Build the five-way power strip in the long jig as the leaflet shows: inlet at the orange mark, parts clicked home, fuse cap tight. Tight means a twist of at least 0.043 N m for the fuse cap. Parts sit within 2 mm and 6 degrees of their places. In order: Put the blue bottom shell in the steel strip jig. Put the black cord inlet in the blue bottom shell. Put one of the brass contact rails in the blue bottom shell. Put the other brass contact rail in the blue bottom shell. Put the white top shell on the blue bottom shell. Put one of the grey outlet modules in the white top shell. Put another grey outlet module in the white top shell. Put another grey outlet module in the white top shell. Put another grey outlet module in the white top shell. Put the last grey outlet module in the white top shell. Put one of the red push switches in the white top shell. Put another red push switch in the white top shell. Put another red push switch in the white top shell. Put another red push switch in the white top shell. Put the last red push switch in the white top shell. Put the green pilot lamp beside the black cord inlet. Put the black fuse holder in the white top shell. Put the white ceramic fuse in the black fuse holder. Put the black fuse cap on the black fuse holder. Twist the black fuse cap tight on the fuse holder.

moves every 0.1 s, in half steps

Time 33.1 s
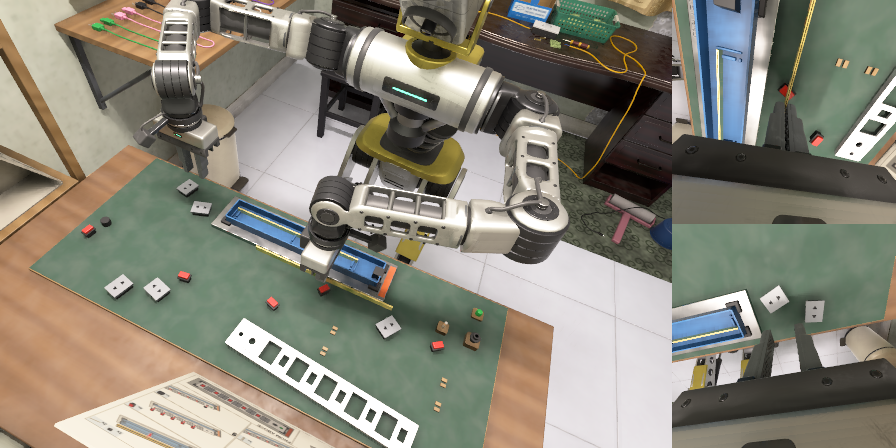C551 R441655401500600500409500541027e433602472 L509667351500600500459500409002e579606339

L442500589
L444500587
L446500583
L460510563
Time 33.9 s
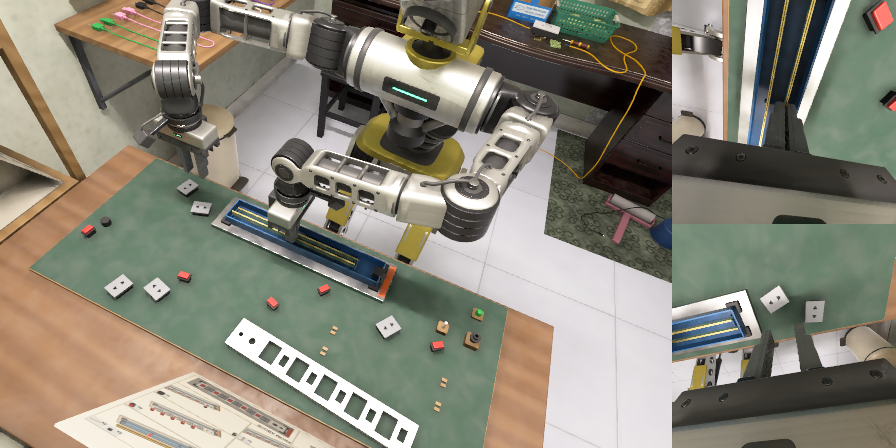C551 R442655401500600500409500541027e433602472 L494672375500600500459500409002e561609348

hold
L502504500
L502506500
L500508500
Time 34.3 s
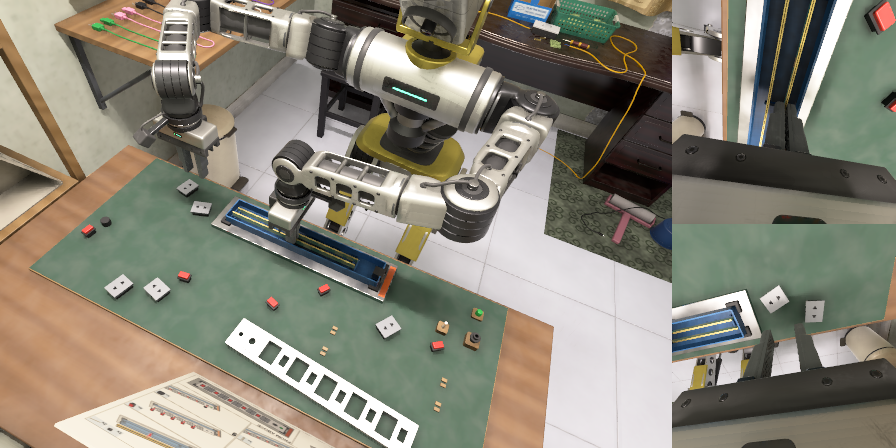C551 R441655401500600500409500541027e433602472 L494673375500600500459500409002e561609348

L500508500
L500508500
L500508500
hold
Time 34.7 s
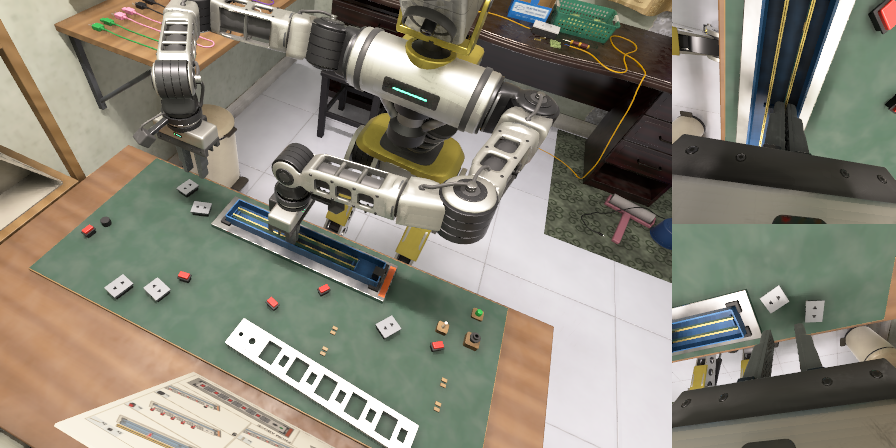C551 R442655401500600500409500541027e433602472 L494674375500600500459500409002e561610348

L500502500
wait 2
L500502500500500500510
L500502500500500500508
hold
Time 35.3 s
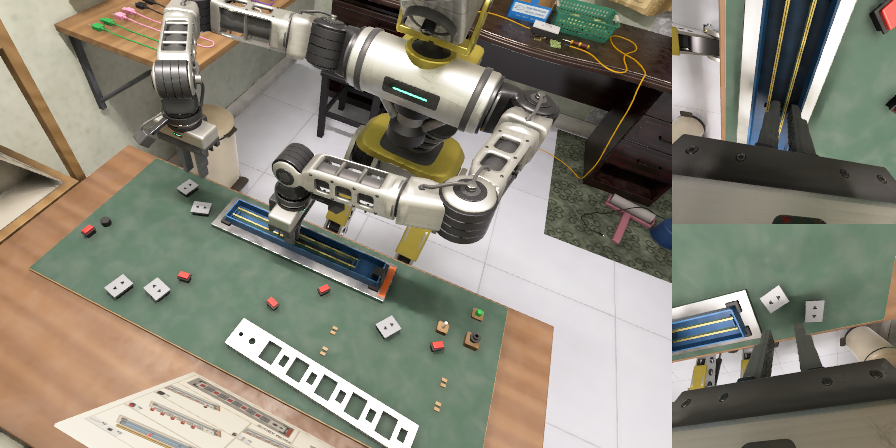C551 R442655401500600500409500541027e433602472 L494675375500600500459500409009e561610348

hold
hold
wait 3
L500488500500496500500
L500468498500492500500
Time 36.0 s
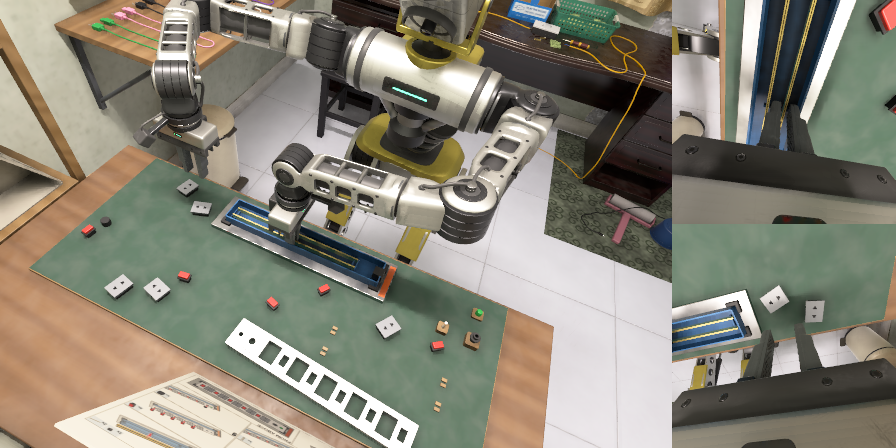C551 R441655401500600500409500541027e433602472 L494674375500600500460500408009e561610348

L503462486500478500500
L507472466500456500500
L513486447500436500500
L516496433500424500500
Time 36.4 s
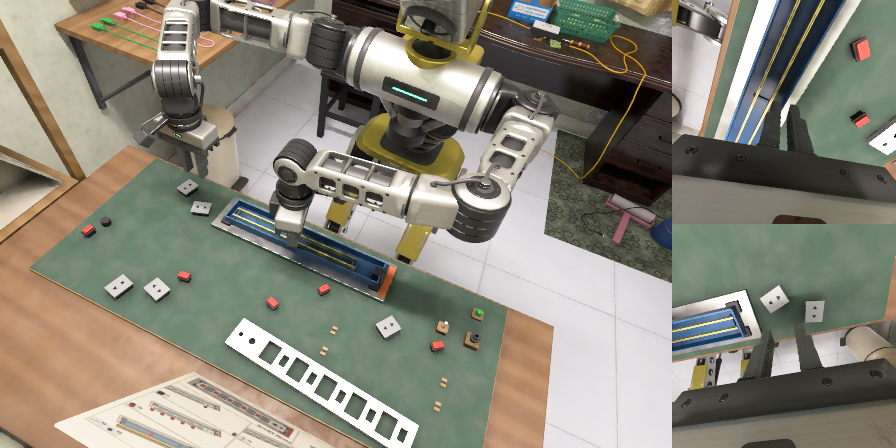C551 R441655401500600500409500541027e433602472 L496668368500600500490500400009e564607346

L517500427500416500500
L519500423500412500500
L519500421500410500500
L517500421500410500500
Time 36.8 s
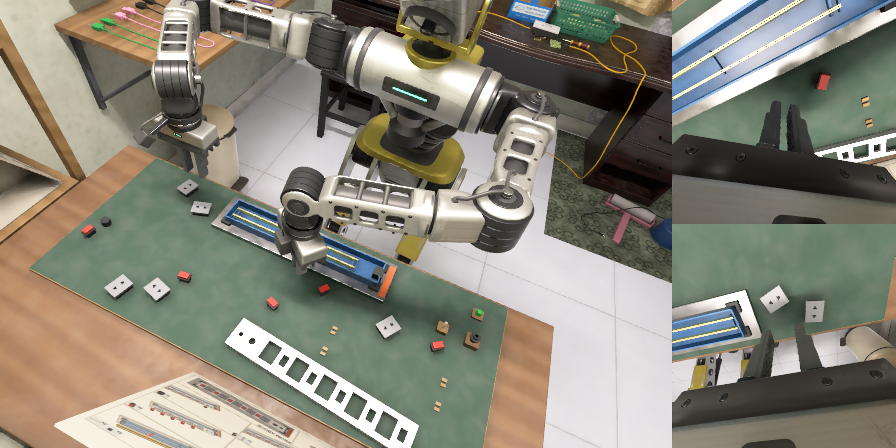C551 R442655401500600500409500541027e433602472 L500667351500600500553500415009e571606342

L517502421500410500540
L519502421500410500540
L519500421500410500540
L517500421498410500522
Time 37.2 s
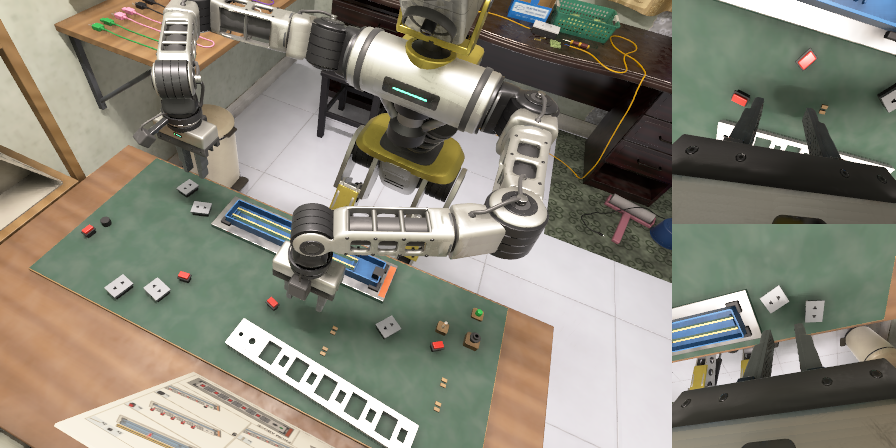C551 R442655401500600500409500541027e433602472 L504668334500600501595500469058e576607340

L517500423498412500500
L519500421500412500500
L519500421500412500500
L517500425500414500500
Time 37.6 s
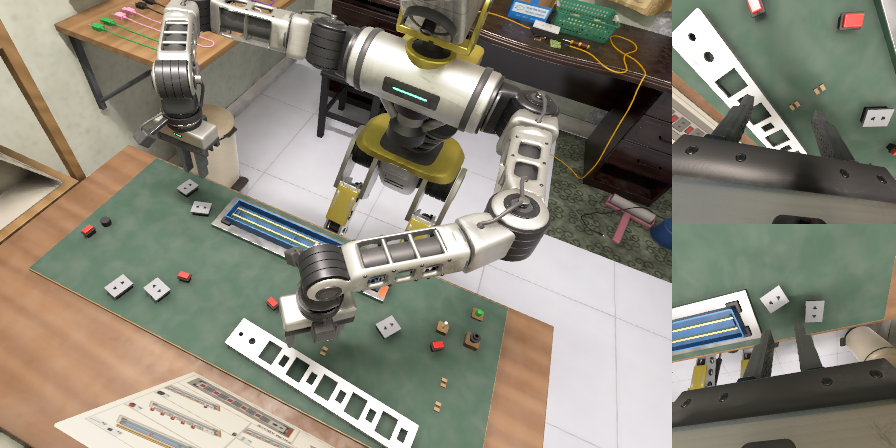C551 R441655401500600500409500541027e433602472 L507668319500600501596500528072e576608340

L514504433498422500500
L513512441498430500500
L510520455500440500500
L507528472500450500500
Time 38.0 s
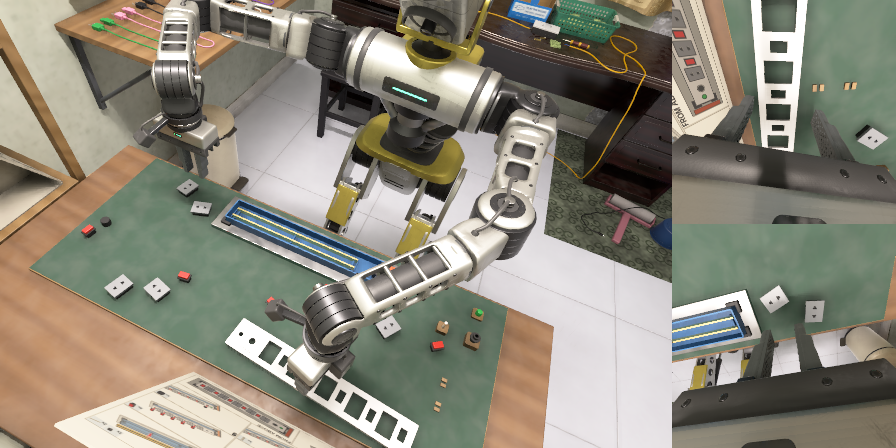C551 R441655401500600500409500541027e433602472 L511670304500600501561500579072e572610342

L501524486498466500500
L501512494
hold
hold
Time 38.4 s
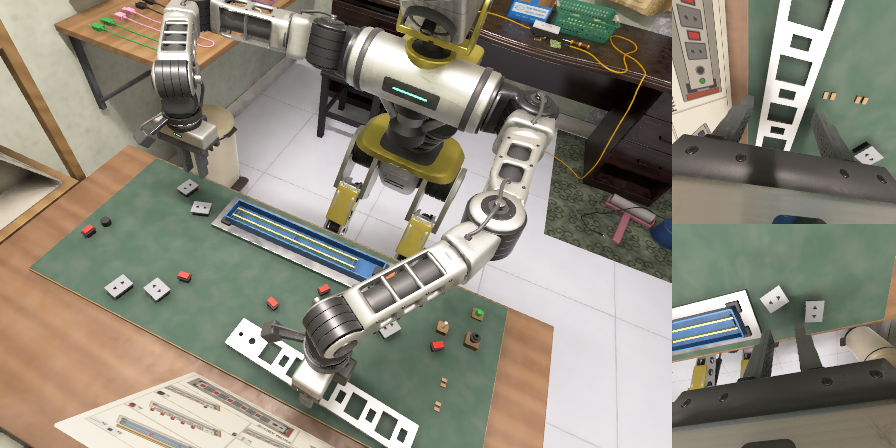C551 R441655401500600500409500541027e433602472 L511673302500600500549500587072e571612342

L500500500500500500500
L500508500
L498526502
L498530502
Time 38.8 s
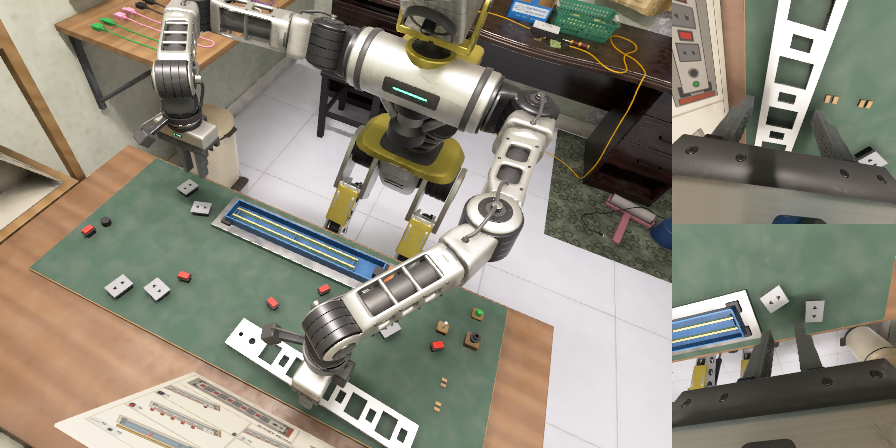C551 R442655401500600500409500541027e433602472 L511676302500600500549500587072e570613343

L500516500
L500504500500500500460
L500500500500500500460
L500500500500500500460
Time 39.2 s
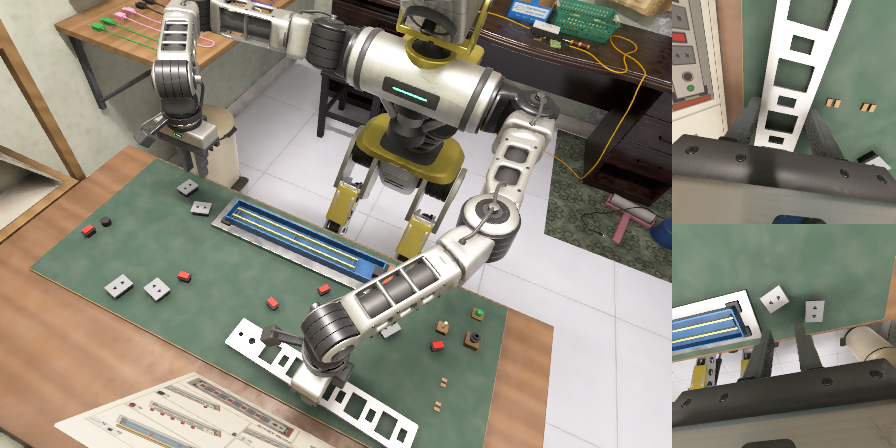C551 R441655401500600500409500541027e433602472 L511678302500600500549500587055e570614343

L500500498500500500490
L500500500500500500490
L500500502500500500490
L500500500
